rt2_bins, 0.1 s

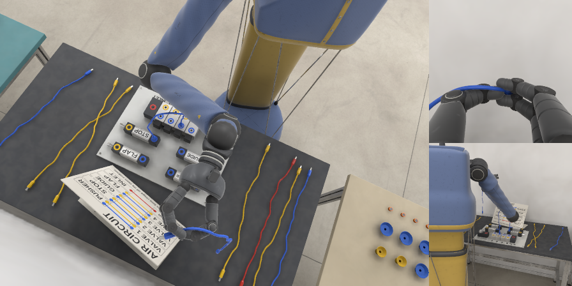R 872 -373 571, 96 -29 3, -29 -94 19, 0, tips 0 -5 155, 15 2 160, -15 3 157. Base. Camera 882 -366 1251, -33 7 -94, -8 99 10

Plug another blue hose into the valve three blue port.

0 128 128 128 128 128 128 255 128 128 128 128 128 128 128 128 128 128 128 128
